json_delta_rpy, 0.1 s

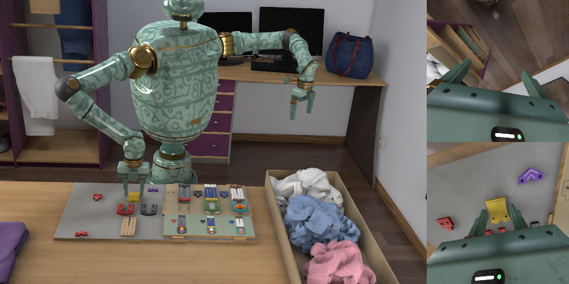R 248 -405 34, 0 0 -100, 67 74 0, 47. L 456 326 239, 0 0 -100, 0 100 0, 110. Base. Camera 1563 -1374 1042, -62 65 -43, 71 71 6

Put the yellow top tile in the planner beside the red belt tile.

{"right": {"position": {"x": 0.5, "y": 0.3, "z": -3.7}}}
